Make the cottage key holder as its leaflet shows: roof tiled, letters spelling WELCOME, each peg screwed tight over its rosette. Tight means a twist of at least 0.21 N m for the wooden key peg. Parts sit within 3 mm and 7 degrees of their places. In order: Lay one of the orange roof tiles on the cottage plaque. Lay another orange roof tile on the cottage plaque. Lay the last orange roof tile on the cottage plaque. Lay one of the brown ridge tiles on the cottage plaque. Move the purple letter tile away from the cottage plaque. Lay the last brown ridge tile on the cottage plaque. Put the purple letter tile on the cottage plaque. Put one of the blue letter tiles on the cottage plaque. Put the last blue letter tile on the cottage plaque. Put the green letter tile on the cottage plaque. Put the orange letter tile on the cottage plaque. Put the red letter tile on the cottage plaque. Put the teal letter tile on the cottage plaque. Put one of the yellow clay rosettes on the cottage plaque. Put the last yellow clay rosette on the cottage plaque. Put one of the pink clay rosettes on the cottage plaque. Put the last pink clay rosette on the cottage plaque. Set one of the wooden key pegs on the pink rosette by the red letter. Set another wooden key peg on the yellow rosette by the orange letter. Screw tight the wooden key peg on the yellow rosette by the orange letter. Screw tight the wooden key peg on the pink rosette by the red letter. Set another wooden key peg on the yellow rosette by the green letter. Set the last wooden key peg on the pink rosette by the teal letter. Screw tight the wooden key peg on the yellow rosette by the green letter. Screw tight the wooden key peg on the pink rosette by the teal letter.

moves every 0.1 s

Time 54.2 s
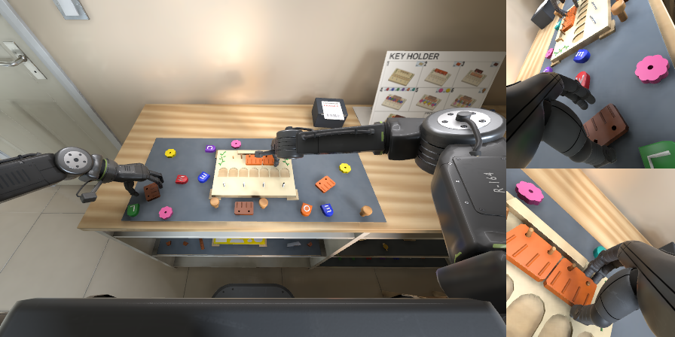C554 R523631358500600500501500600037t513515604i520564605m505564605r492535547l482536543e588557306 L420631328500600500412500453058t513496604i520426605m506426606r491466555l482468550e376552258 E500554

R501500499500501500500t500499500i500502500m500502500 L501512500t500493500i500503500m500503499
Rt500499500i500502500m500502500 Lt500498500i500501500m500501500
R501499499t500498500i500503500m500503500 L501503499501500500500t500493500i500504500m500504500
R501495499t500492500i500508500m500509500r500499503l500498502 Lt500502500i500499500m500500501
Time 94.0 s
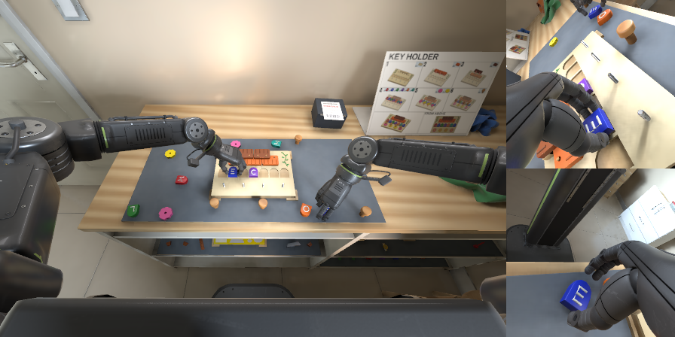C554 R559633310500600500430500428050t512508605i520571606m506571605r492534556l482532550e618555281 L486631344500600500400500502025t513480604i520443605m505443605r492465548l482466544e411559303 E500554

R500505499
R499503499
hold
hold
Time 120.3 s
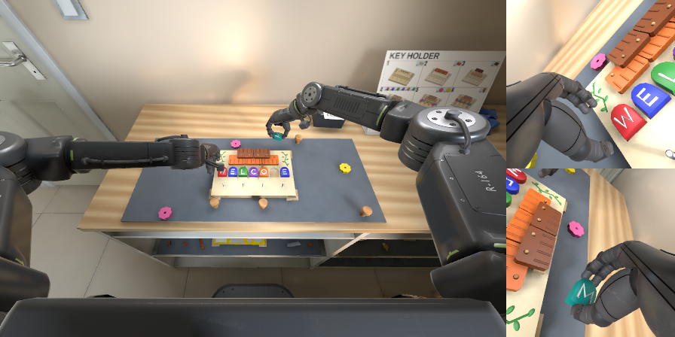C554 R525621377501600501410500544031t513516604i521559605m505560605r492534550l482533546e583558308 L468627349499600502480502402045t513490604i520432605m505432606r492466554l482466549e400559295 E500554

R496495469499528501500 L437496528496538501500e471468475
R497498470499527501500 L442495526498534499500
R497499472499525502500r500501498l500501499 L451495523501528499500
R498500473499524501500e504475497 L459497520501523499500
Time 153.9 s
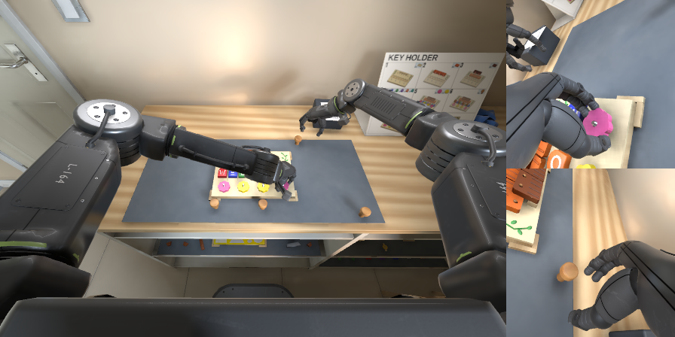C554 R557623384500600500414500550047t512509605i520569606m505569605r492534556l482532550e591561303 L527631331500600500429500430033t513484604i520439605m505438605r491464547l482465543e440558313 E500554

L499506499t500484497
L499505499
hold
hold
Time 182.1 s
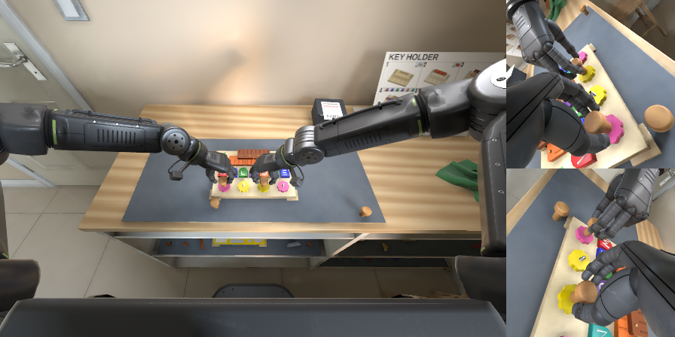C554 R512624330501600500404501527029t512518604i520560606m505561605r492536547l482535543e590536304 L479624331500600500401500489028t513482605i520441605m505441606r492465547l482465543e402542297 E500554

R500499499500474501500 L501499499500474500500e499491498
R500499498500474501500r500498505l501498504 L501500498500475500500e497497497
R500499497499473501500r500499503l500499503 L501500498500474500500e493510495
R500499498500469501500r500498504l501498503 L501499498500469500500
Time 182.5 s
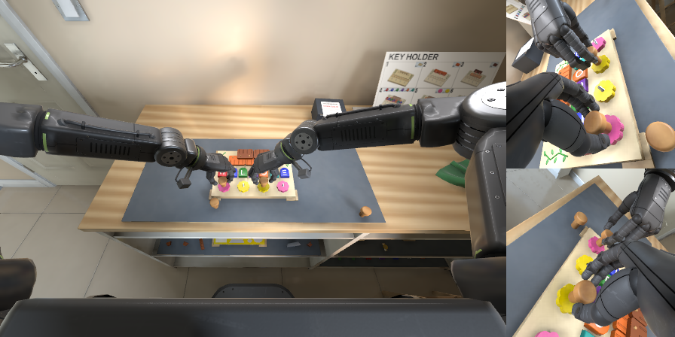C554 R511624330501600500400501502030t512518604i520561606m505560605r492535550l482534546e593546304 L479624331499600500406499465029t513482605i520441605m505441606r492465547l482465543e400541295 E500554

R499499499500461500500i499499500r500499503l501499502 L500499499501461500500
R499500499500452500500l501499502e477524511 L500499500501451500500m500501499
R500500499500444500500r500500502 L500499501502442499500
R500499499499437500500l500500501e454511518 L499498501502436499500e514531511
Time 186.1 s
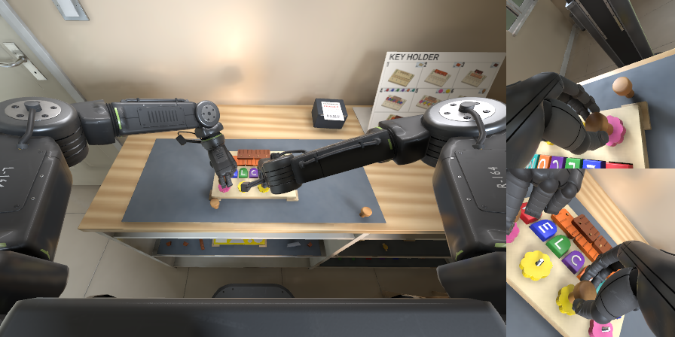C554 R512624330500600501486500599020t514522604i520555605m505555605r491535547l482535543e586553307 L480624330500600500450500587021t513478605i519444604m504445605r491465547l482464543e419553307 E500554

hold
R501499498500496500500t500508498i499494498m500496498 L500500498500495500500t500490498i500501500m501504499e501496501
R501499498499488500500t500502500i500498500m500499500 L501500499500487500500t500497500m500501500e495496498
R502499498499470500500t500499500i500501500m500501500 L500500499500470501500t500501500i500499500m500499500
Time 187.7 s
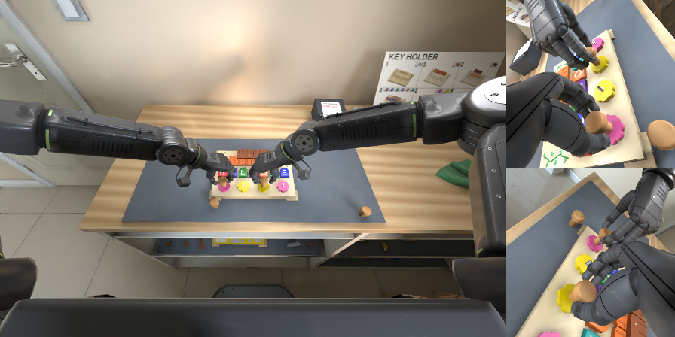C554 R512624330501600500400501503028t514519604i520560605m505559605r491535548l482535544e593544304 L479624331499600499407499464028t513482605i520442605m504441606r491465547l482464543e401540296 E500554

R500500499500464500500r500499505l501499504 L500500498500464500500
R499500499500455500500e483527508 L500499500501455500500
R500500499500447500500r500500503l500500502 L500499501502446500500
R500499499499440501500l500500501e458515518 L500498501502439500500m500501499
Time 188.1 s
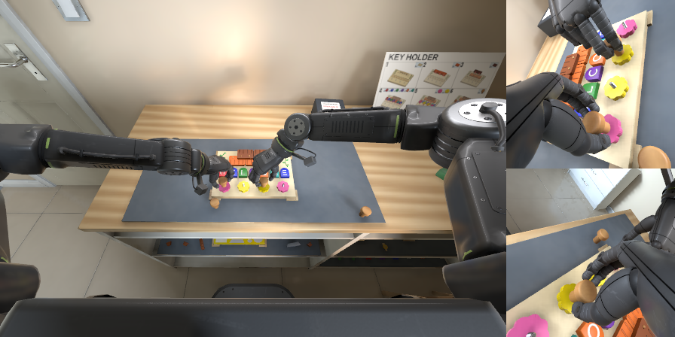C554 R512624331501600500406501465029t513519604i520560605m505560605r491534553l482534548e590553306 L480624330498600498426498433029t513482605i520442605m504440606r491465547l482464543e398550294 E500554

R499499499499438501500r500500502l500500501e451506519 L500498501502437500500e521526516
R499498499500452501500l500500501 L500498500502452499500
R499499499500472500500l500500501 L500499499502472500500
Rr500500501 L500499499
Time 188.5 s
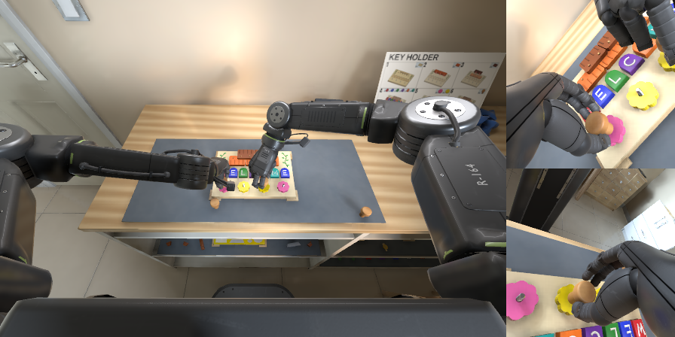C554 R512624330499600499446499416029t513519604i520560605m505560605r492534555l482534549e578555310 L480624331500600499482499402028t514482605i520442605m504442605r491465547l482464543e403557297 E500554

hold
R501499499
hold
R501499499501501500500t499504500i500496500m500496500l501499501 L500500499500501500500t499493499i500498500m501504500r500502508l501503507
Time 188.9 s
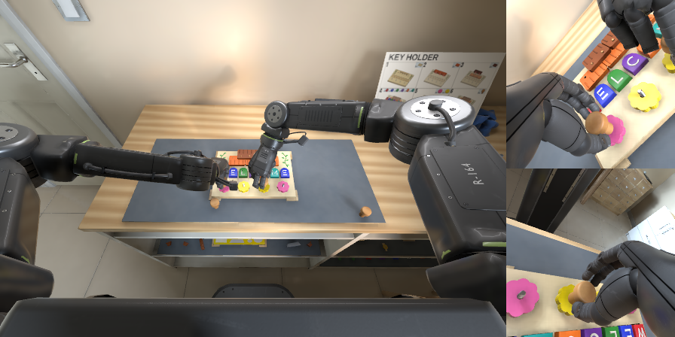C554 R512624330500600499449499414029t513519604i520560605m505560605r492534555l482534549e577555311 L480624331500600499485499401028t514482605i520442605m504442605r491465547l482464543e404558298 E500554

R500499499501504500500 L500500499501504500500
R500500499501515500500t500504500i500496500e509496498 L500500498501515500500i500498501m501504501
R500500499501534500500t500499500i500496500m500496500 L500500498500534500500t500498500m500501500e484487488
R500500499501550500500i500498500 L500500498499550500500t500493499i500503500m500503499r500499500
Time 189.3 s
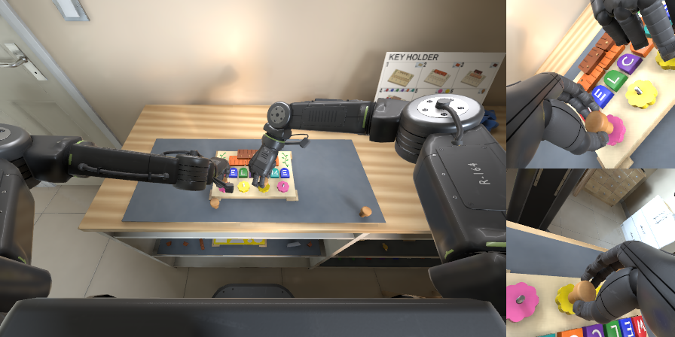C554 R512624330500600500437501422023t512520604i520556605m505556605r492534556l482533550e580553310 L480624331499600500471500404024t513478605i520440606m505444606r491467555l482468550e402556296 E500554

R501500499500558500500t501505499m501500500 L500500498499558500500t500491498i500505499m500505498r500500497l500500498
R501499499500557501500t501511498i499497499m500498499r500500498l500500498e526493490 L501499498500557499500t500490497m500506497l501500498e496464497
R502499499500551501500t501515497i499494498m500495498e522475489 L501498498500550499500i499505499m500508497r500500498l501500498e505464503
R501498499501543502500t501512497r500500497l501500498 L500498499500542499500t501490497i499505499m500509497r500500498l501500498e507477505
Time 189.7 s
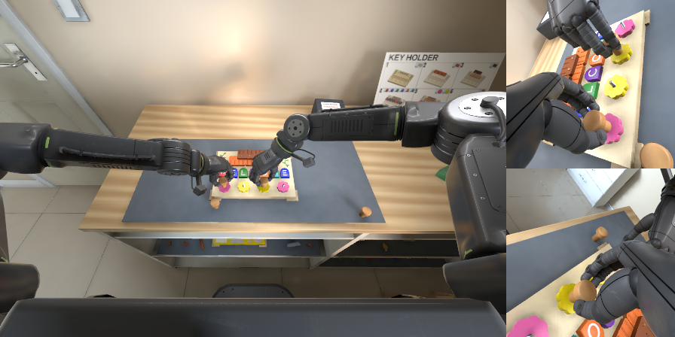C554 R512624330502600500405502468022t512522604i520556605m505557605r492534555l482533549e591549305 L479625330498600499424498435022t512476604i520442605m505442605r491467552l483467548e399546294 E500554

R501498498501535502500t501513497i499492498m500493498l501500498 L501498499500534499500t502490497r500500498e504495503
R500498499501530501500t501512497r500500498e495469499 L501498499500530499500r500500498l500500498e500508501
R500499499500529500500r500500498l500500498e484462502 L501498499500529499500r500500498l500500498
R500499499500528500500r500500498l500500498e473458504 L501498498500529499500
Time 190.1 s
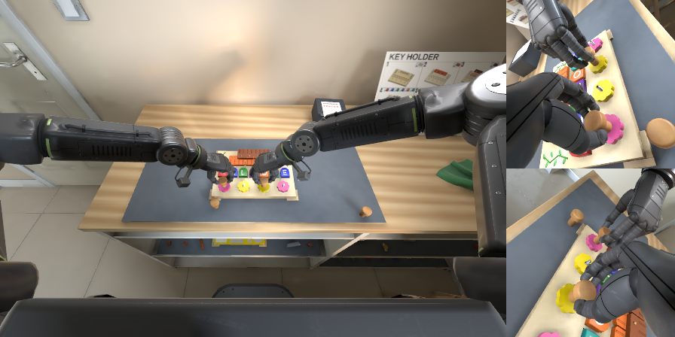C554 R512624330501600501401501512021t512523604i520556605m505556605r492533552l483533547e590537304 L479624331499600500404499472021t513476604i520442605m504443605r492467550l482467545e399546295 E500554

R500499498499525501500 L501498498500526499500r500499498l500499498
R500499497499522501500r500500498l500501498e506503498 L501498498500524499500
R500500496499527501500t501511497i499493498m499494498r500500498 L501498498500528500500
R501500497500537500500t501509498i499495499m500496498r500501498e536556491 L501498497500537500500
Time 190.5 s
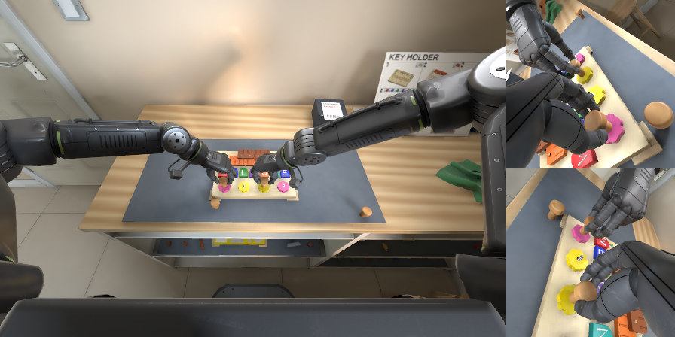C554 R512624330501600499408501538020t510522604i520555605m505556605r492533549l482534544e590534304 L480624331500600500400500501021t514477604i519442605m504444605r492466548l482466544e400551295 E500554

R502499499502550500500t504510498m500494498l500501499 L501498497500549500500t499493498i500502499m501506497r500499499l500499499
R501499500502559500500t505511497i499495498m500493497r500501499e506551499 L501498497499558500500t499492498i500503499e534514524
R501499501502565500500t505512497i498493498m500491497 L501499498499564500500t500490497m500507497e543506528
R501499500502566501500i498492498r500501499l500501499e471524515 L501499498499565500500t501488497r500499499l500499500e553492532
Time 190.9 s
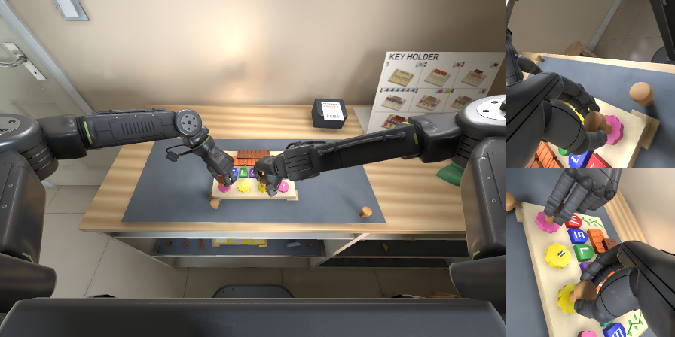C554 R512624330501600499445501583020t513523604i520556605m505557605r492534548l482535543e594551303 L479624331499600500418499557022t512477604i520443605m505444605r492465547l482466543e409555301 E500554

R501498499502551501500t502512497e468511515 L501498498500550500500
R501498499502531500500t500512497m499493498 L500498498500530500500
hold
R501499498i499493498m500494498r499501499
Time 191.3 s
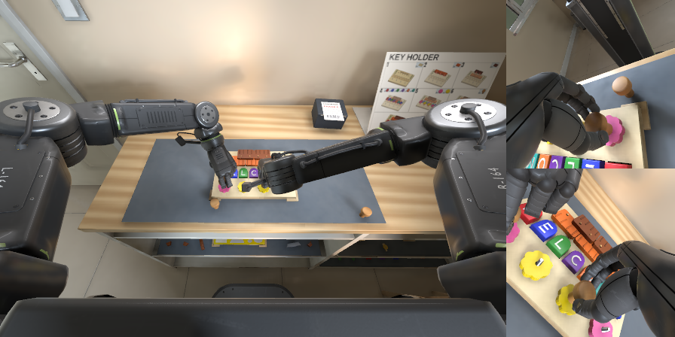C554 R512624330500600500485500599020t514522605i520555605m505555605r492535547l482535543e587554306 L480624330501600500449500586021t514478604i520444604m504445605r492464547l482465543e419553307 E500554

hold
hold
L501499498500500500500
hold
hold
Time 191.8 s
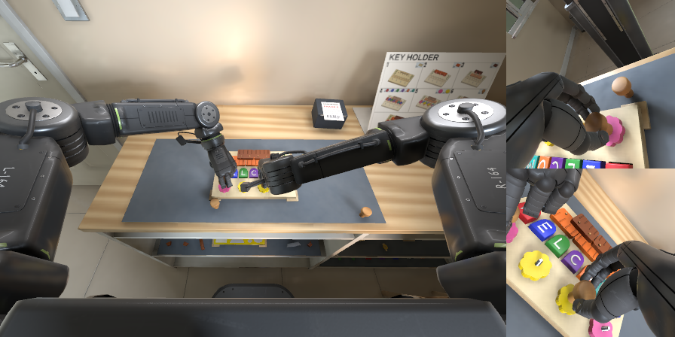C554 R512624330500600501487499599020t514522605i520555605m505555605r491536547l482535542e587554307 L480624330501600499451501587021t514478604i520444604m504445605r492464547l482465543e419553307 E500554

hold
R501499498499495500500t500509498i499495499m500496499 L500499498501495502500t499490498m501504499e501495501
R501499499499487500500t500503500i500499500m500499500 L500499498501487502500t500497500i500501500m500501500
R501499498499470500500t500499500i500501500m500501500 L500499498501469502500t500501500i500499500m500499500
R501500498499453500500t500499500i500501500m500501500e525481489 L500499499501452501500t500501500i500498500m499499500e468491484
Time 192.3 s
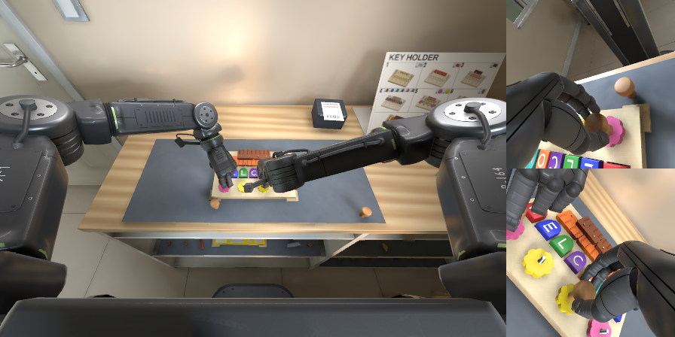C554 R512624330501600500475501597022t514521605i520557606m505556606r491536547l482535542e589553306 L480624330500600500441500580023t513480605i520444604m505444605r492464547l482465543e417552306 E500554

R500500498500440500500t499498500i500501500m500502500 L500499499501439501500t501501500i500497500m500498500
R500500497499435501500t499497500i500501500m500502500 L499499500501435500500i500499500m500498500
R500499498500440502500i500502499m500502499e497457498 L499499499501440499500e471480480
R500497498499448502500t500498500m500501499e481453504 L500499499501449499500i500501500
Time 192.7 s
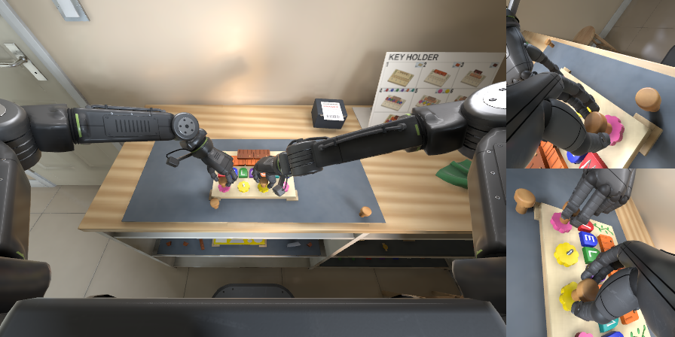C554 R512625329502600499420503560029t513519605i521559606m505561606r491536547l482535542e594543303 L480624331498600500403498526027t514481605i520442604m504442605r492464547l482465543e405547300 E500554

R500496501500461502500e476461506 L500498499501460499500e489481490
R500496503501471502500e487483504 L500498499501470499500e493488493
R500498504502476502500e504511500 L500499499501474499500e495493495
R500499501501476501500m500499500r500500501l500500501 L500499499501476499500e498492497
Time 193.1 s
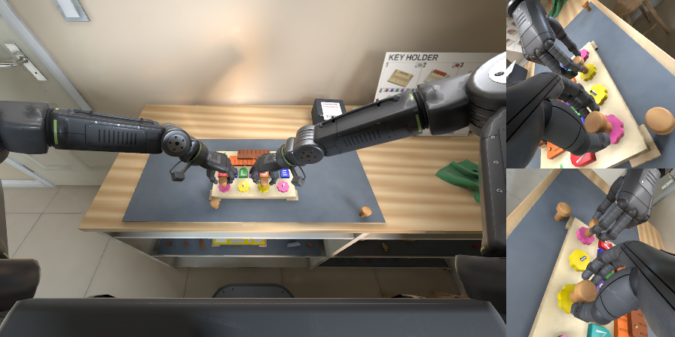C554 R512624330501600500403501524030t514518605i521560605m505561605r491536547l482535542e589535305 L480624331499600500401499486027t514481605i520442605m504442605r492464547l482465543e403541297 E500554

R500499499500475501500r500499503l500499503 L501499498501475500500e497497497
R501499498499474501500t499500499r500498506l501497504 L501499498500475500500e493508495
R500499498500470501500r500500504l500499503 L501499498500470500500
R500500498500464500500t499500500r500500502l501498503 L500500499501464500500
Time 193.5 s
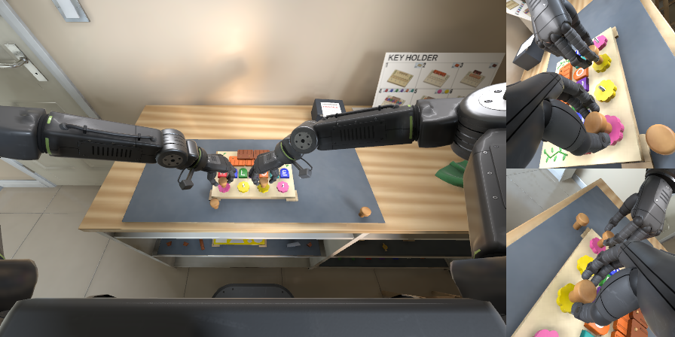C554 R512624330501600500400501500029t513518604i521560605m505560605r491534551l482533546e593547304 L479624331498600500407498462027t514481605i520442605m504442605r492464547l482465543e400543295 E500554

R500500499500455500500i499500500r500500502 L500500499501455500500
R500500499500447500500l501499502e473524512 L500499501502447499500
R500499499500440501500r500500502e460516517 L500498501502440499500m500502499
R499499499499437501500r500500502l500500501e450505519 L500498501503436499500e521527516
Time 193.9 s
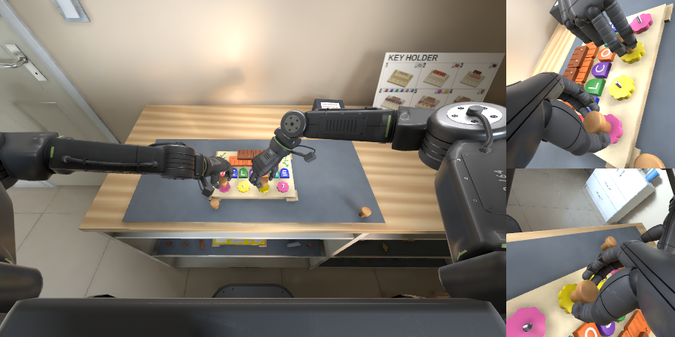C554 R512625330501600500417501444030t513518605i520560605m505560605r491534554l482532549e587555307 L480625330498600499443498418027t514481605i520442605m504441605r492464547l482465543e398554294 E500554

R499499499499451500500 L500498500503450499500m500502499
R499499499500470500500l500501501 L500498499502470500500
L500499499
L501499498500496501500m500500501
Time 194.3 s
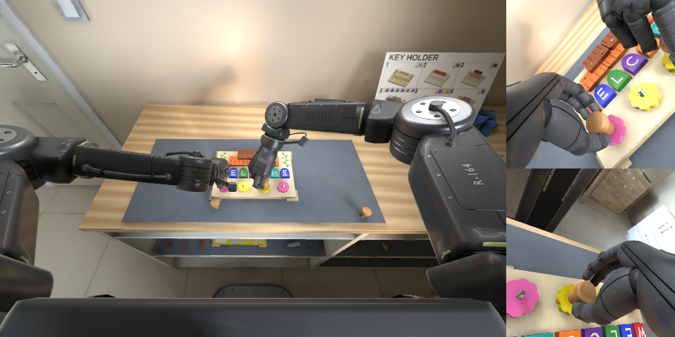C554 R512624330500600499449499414030t513518605i520560605m505560605r491534555l482533550e577555310 L480624331500600500484500401026t514481605i520442605m504443604r492464547l482465543e404558298 E500554

hold
hold
hold
R500499499500503500500t500505500i500497500m500496500 L500500499500503500500t499494500i500498501m501504501r500502509l501502507
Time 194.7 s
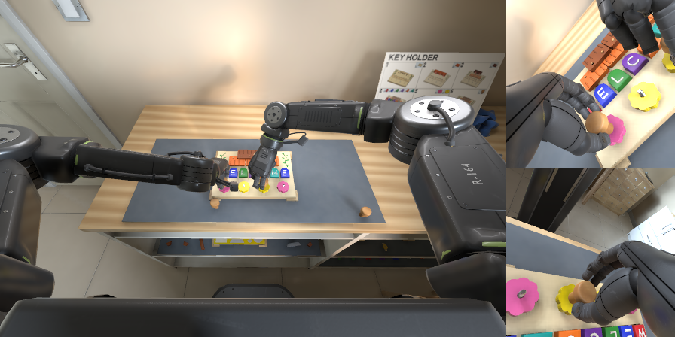C554 R512624330500600500449500414029t513518605i520560605m505560605r491534555l482533550e576555311 L480624331499600500485500401026t514481605i520442605m504442605r492464547l482465543e404558298 E500554

R500499499500509500500i500496500 L500500499500509500500m501504500
R501499499501527499500t500505500m500495500e520495494 L500500499500526500500t499494500m501500500
R501500499501544499500t500500499i500496500m500495500e531490490 L500500499500544500500t499496499i500502500m500503499
R501500499501556500500i500496500m500501500 L500500498499556500500t500492497i500504499m500506498r500500499
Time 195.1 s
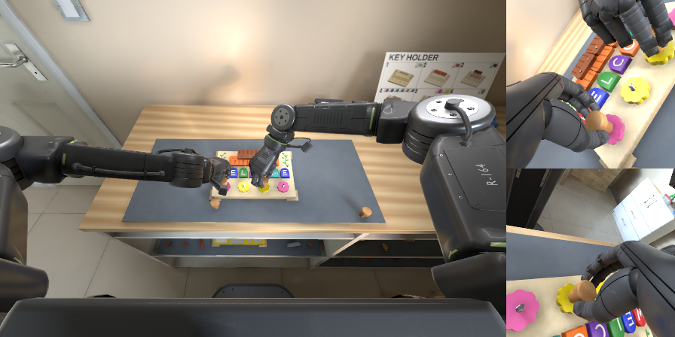C554 R512624330502600501425502434023t512520604i520556605m505556606r491534555l482533550e581554309 L480624331499600500455499410023t514477605i520441606m505443606r492466556l482467550e401556296 E500554

R501499499500559501500t501504499i501500500m500499499 L500500498499559499500t500487496i499506498m500509497r500500497l500500498
R501499499500554502500t501510498i500499499m500496498r500500499l500500499 L500499499500554499500t500487496i499506498
R501498499500546502500t502514497i499496498m500493498r500500497l500500498e516472492 L500499500500546498500m500510497r500500498e506472504
R500498498500538502500t502514497i498493498m500492498l501500498 L500498500500538499500r500500498l501500498e505488504
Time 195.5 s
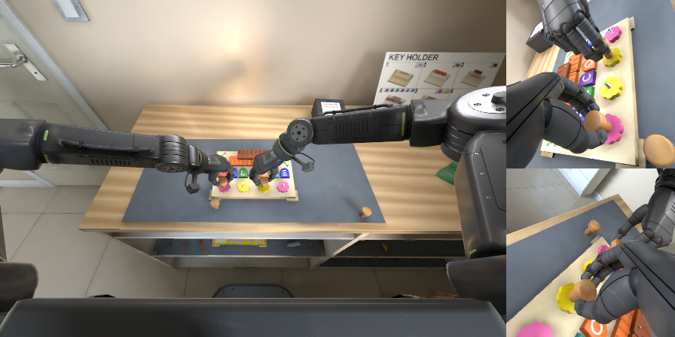C554 R512624330501600500401501486021t512523604i520557605m505556605r491534553l482533548e591548305 L479624330499600500413499451021t513476604i520443605m505443606r492466553l482467548e398546294 E500554

R500498498500533501500t502513497l501501498e496466499 L500498500500532499500r500500498e502503503
R500499499501531500500r500500498l501501498e488463501 L501499499500530499500r500500498l500500498
R500499498500530500500r500500498e477458503 L501499499500530499500
R500499497500527500500r500500498l500500498e484473502 L501499499500528499500r500500498l500500498
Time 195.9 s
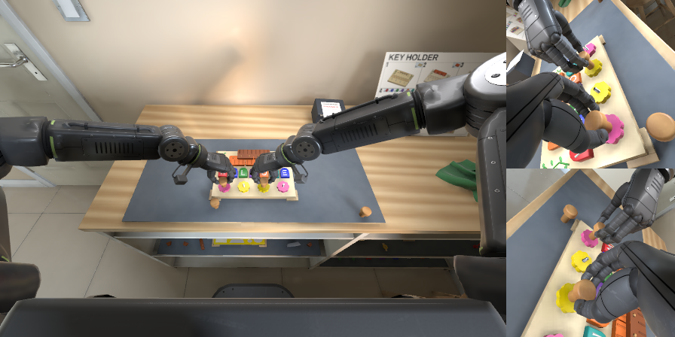C554 R512624331501600501402501518021t512523604i520556605m506556605r491534551l482534546e588535305 L479624331499600500402499478021t514476604i520443605m505443606r492466551l482467546e399548295 E500554

R500499497499525501500 L501499498500526499500
R500500497499529500500r500500498l500500498 L501499498500530500500
R500500498500539500500 L501499498500539500500t500489497i500504500m500508497r500499498l500499499
R501499499501551500500 L501499498500550500500t499491498i500503500
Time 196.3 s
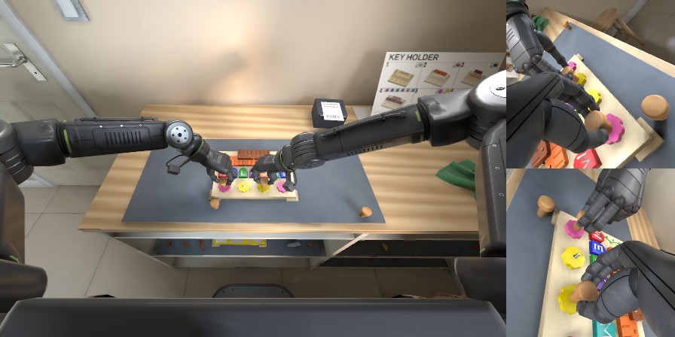C554 R511624330502600498415502553020t509523604i519556605m505557606r492534549l482534544e593540303 L479624331499600500402499519021t514477604i520443605m505444606r492466548l482466544e401553296 E500554

R501499500502560500500t506513497i500495499m500492497r500501498l500501499e507553499 L501499498500558500500t499489497l500499499e536513525
R501499500502565501500e487538507 L501499498500563499500t499487496i499504499m500508497r499499499e544505529
R501499500502566501500e469523515 L501499498499565500500t500486496l500499499e552492531
R500499499502552501500 L500499498499550500500e543488524
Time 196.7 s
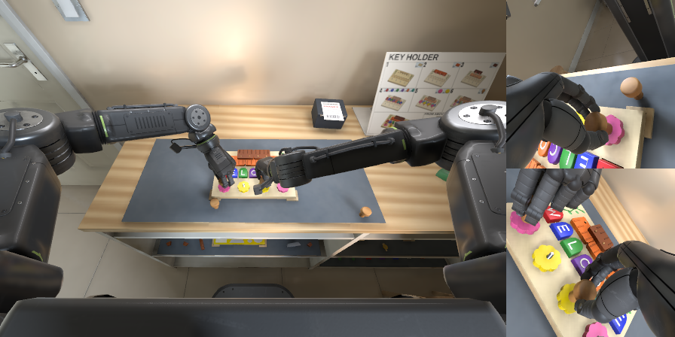C554 R512624330500600499469501595021t512523604i520556605m506556605r492535547l482535543e592553304 L480624331500600500436500577021t513478605i519444605m505445605r491465547l482465543e413556304 E500554

R500499499502531500500 L500499499500530500500i500502499r500499500
hold
L500499498
hold
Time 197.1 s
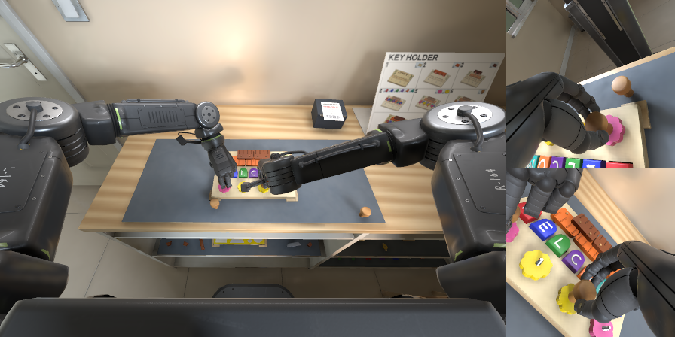C554 R512624330500600500487500599021t512523604i520556605m506556605r492535547l482535543e587555307 L480624331501600500451500587021t514478605i520444604m505445605r492464547l482465543e419553307 E500554

L500499498500500501500
hold
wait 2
L500499499500500500500
hold
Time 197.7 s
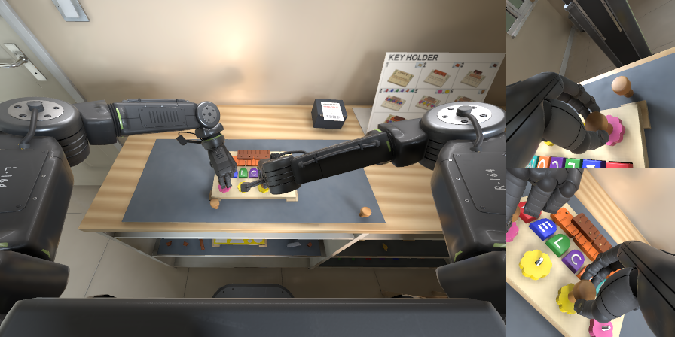C554 R512624330500600500487500599021t512523604i520556605m506556605r492535547l482535543e587555307 L480624331500600499451501587021t514478605i520444604m505445605r492464547l482465543e419553307 E500554

hold
R500499499 L500499498
Rt504514496m499493497r500501499l500500499 L500499499500500500500
hold
hold
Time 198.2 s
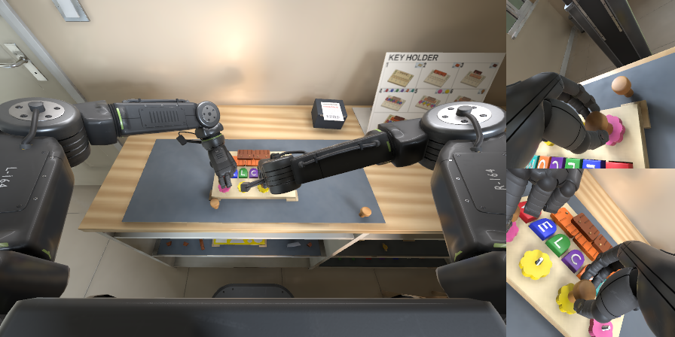C554 R512624330500600500487500599020t512523604i520556605m505556605r492536547l481535542e587555307 L480624331501600499451501587021t514478605i520444604m505444605r492464547l482465543e420554308 E500554

hold
R500499499500496500500t503511497i499495499m500495498 L500499498501495501500t500488497i500502500m500506498e499495500
R500499499500488500500t501504499i500498499m500498499 L500499497502487501500t500496499i500501500m500502499
R499499499499470500500t500499500i500501500m500501500 L500499497502469501500t500501500i500499500m500499500
